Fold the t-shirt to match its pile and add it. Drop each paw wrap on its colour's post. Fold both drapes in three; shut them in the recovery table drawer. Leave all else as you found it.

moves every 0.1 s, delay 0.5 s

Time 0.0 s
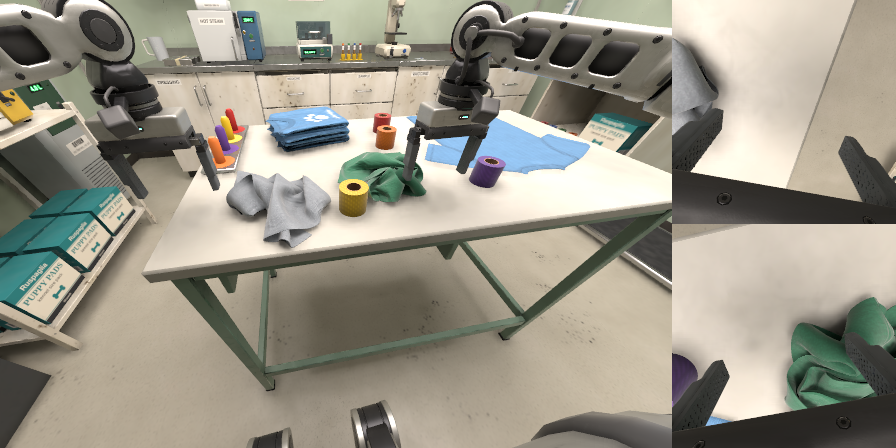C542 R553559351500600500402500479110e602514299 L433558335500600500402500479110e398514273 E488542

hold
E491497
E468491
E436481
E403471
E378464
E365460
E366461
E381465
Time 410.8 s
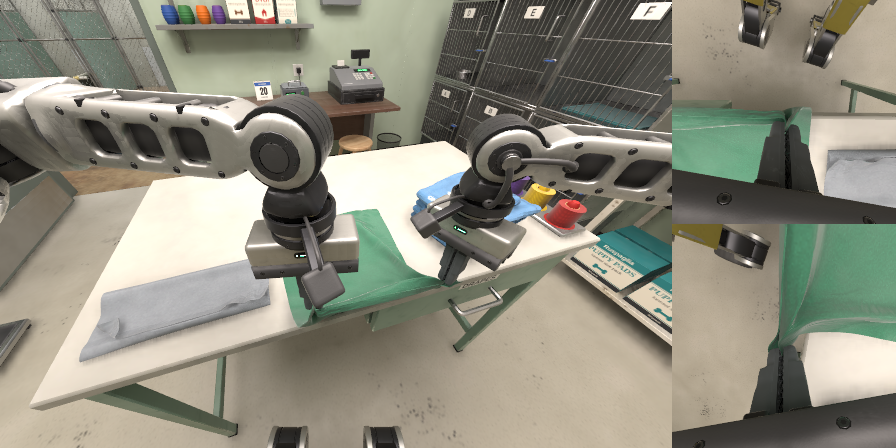C543 R549582303503599490442509581002e614527280 L495574289503599490400502494002e422519301 E500543

R495501517494504497500 L494501518492497498500
R495502516494503496500 L494503518492499497500
R495504515494503496500 L494506518493500497500
R495506514494503497500 L493510518494500498500
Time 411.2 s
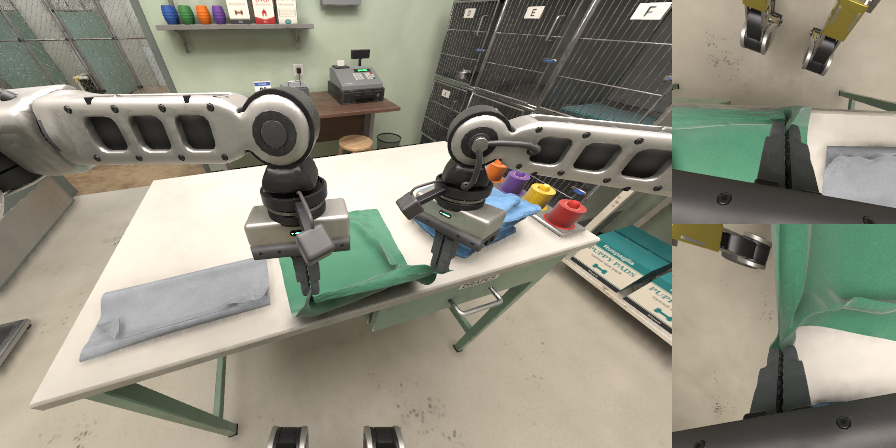C543 R547582310506598483447517583002e608527286 L493573294506598481401504489002e418522300 E500543

R496508513494503497500 L494513517494500498500
R497509512494503496500 L494514517494500498500
R496509512494503496500e481499509 L494515516494500498500
R496509512495503497500e479496510 L495515516494500498500
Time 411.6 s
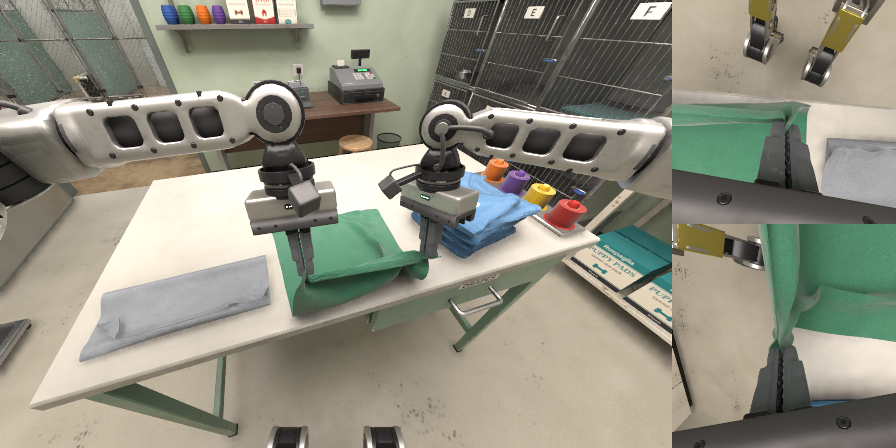C543 R545582318509596473453528584002e600528293 L491574302510594469401506485002e416526300 E500543

R496508512495504497500e478499510 L495515515494500498500
R497509511495504496500e478503509 L495515514494500498500
R497511510496503496500e479504508 L496515514495500499500
R498511510496503496500e478502507 L496516514495500499500
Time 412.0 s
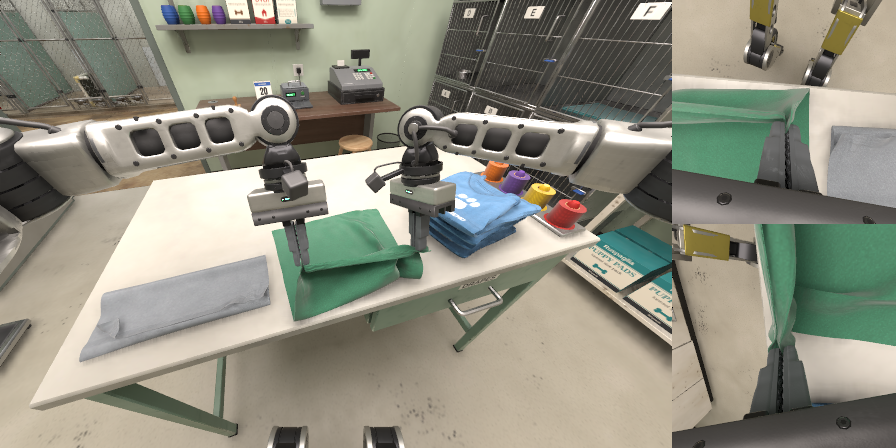C543 R543585323512592463459538583002e592530298 L488579310513590459402507484002e416532300 E500543

R499511510496503496500e478504506 L497517513495500498500
R498511510496503497500e478509506 L496518512495500498500
R498509507496502497500 L497513509496500499500
R499506505498501498500 L499510506498500499500
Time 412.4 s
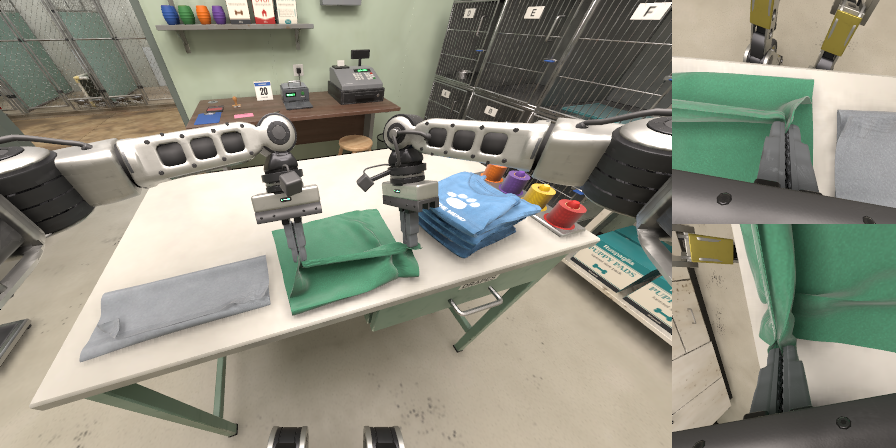C543 R542589329515588455465547581002e583529302 L486585317516586451402509483002e419537301 E500543

R500503502499501499500 L500505503
L499502501500500500500
hold
hold
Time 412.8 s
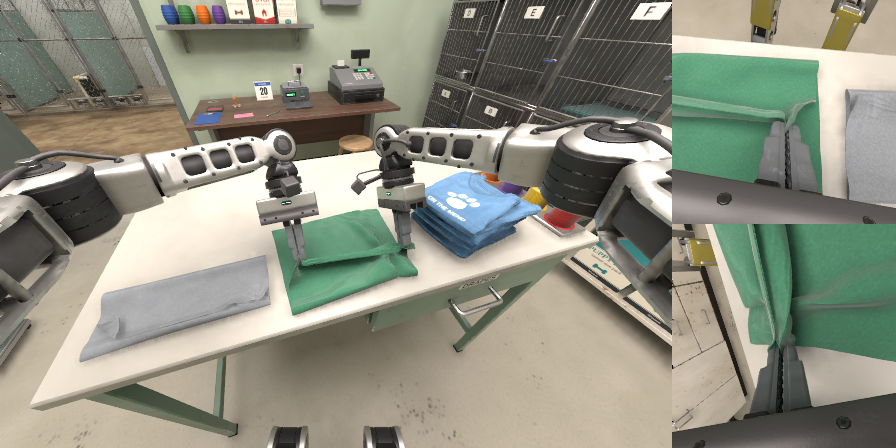C543 R541594333517584449472554579002e573532304 L484593322518581444402510483002e423541302 E500543

hold
hold
R501502498500500500516 L501502498500500500516
R502504497 L502505496
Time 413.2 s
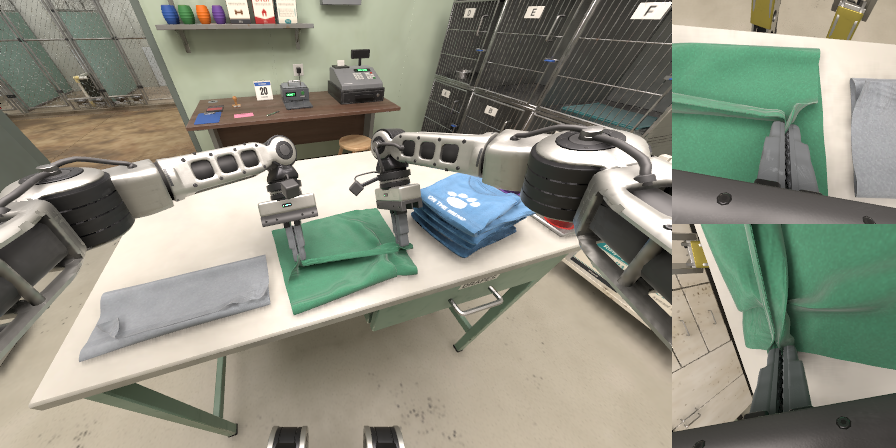C543 R540595334518582446474557578002e570534305 L484595324519580443402510482002e425543303 E500543

R501504497 L501504496
R500501500 L500501500
R498498507502500501500 L498498506501500500500
R496497515505500501500 L496496512503500501500
R495498520508500502500 L494496514505500502500e502491502
